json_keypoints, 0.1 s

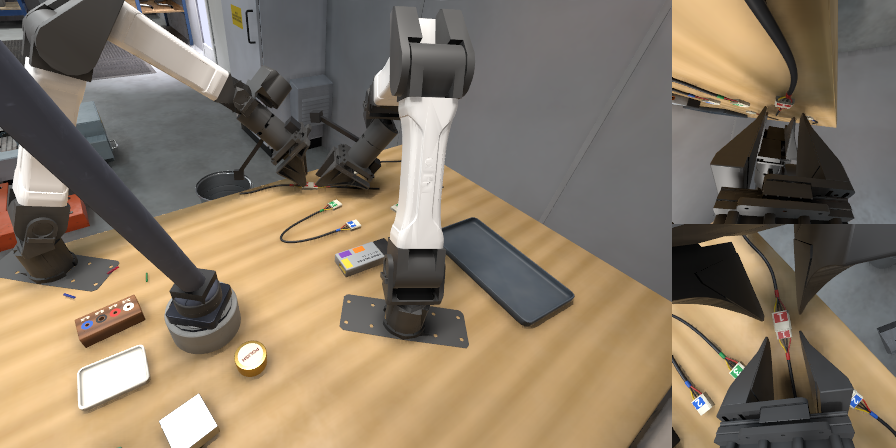R 402 -105 29, -7 53 -84, 99 16 1, 39. L 397 -63 26, 11 -74 -66, 99 15 0, 44. Camera -273 -209 464, 76 7 -64, 13 -99 6
{"right": {"points": [410.6, -168.1, 130.3, 372.8, -109.1, 28.5, 431.0, -99.9, 29.3]}, "left": {"points": [383.1, 25.8, 106.0, 428.2, -58.1, 26.3, 364.9, -67.7, 26.3]}}

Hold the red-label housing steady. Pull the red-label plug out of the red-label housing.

{"right": {"points": [410.2, -166.6, 125.8, 371.9, -107.7, 24.1, 430.2, -98.5, 24.7]}, "left": {"points": [382.8, 25.2, 102.4, 427.0, -58.5, 22.1, 363.7, -67.9, 22.5]}}
